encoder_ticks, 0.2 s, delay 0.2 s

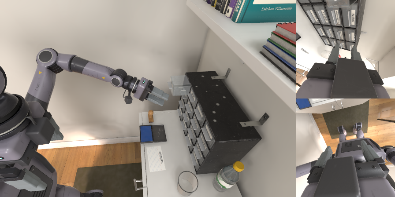R joints 161 -11 -112 51 -14 111 -117, 274 55 1247, 0 0 -100, 0 -100 0, 94. L joints -17 125 15 102 -51 10 -106, 577 351 1098, 87 -32 -36, 29 -27 92, 40. Torso joints 282. Camera 471 -102 1559, 6 71 -70, 100 -9 0
3885,1923,772,2629,1888,3311,712,94,1849,3466,2218,3210,1465,2162,837,40,282

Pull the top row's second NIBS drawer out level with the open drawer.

3885,1923,772,2628,1889,3312,712,94,1679,3630,2134,3201,1732,1670,796,40,282
